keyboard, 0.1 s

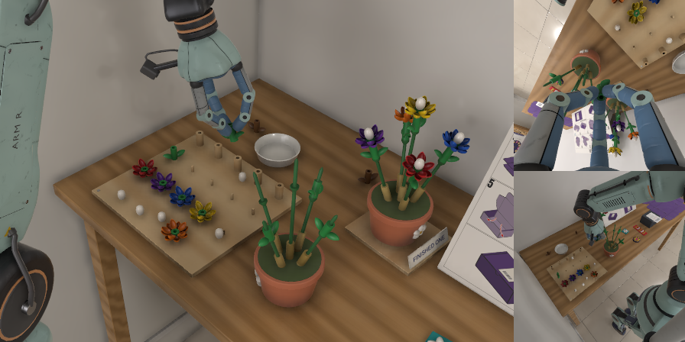R -34 607 841, 28 94 -18, 54 0 84, 7, tips 0 -10 146, 12 6 146, -10 6 146. Base. Camera 1658, 1 64 77, 100 -2 0

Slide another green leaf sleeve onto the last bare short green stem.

> d5 r1 s9 e1 x7
